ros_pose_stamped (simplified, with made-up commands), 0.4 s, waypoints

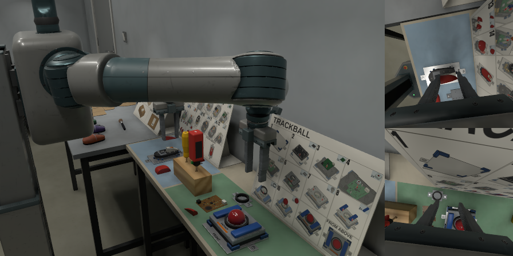R 574 -293 132, 0 0 -100, 0 -100 0, 60. L 496 230 89, 0 -1 -100, 100 -2 0, 51. Base. Camera -13 -1050 656, 41 84 -36, 89 -45 -3
right_pose: {position: {x: 0.5739, y: -0.2929, z: 0.1322}, orientation: {x: -1.000, y: 0.001, z: -0.001, w: 0.001}}
right_gripper: {position: 0.0604}
left_pose: {position: {x: 0.4963, y: 0.2302, z: 0.0891}, orientation: {x: 0.715, y: 0.699, z: -0.003, w: 0.001}}
left_gripper: {position: 0.0510}
base: {forward: 0.0000, left: 0.0000, turn_left: 0.000}

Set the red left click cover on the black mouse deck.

right_pose: {position: {x: 0.5742, y: -0.2931, z: 0.1322}, orientation: {x: -1.000, y: 0.003, z: -0.001, w: 0.001}}
left_pose: {position: {x: 0.4946, y: 0.2395, z: 0.0495}, orientation: {x: 0.711, y: 0.704, z: -0.002, w: -0.001}}
left_gripper: {position: 0.0487}
base: {forward: 0.0000, left: -0.0001, turn_left: 0.000}
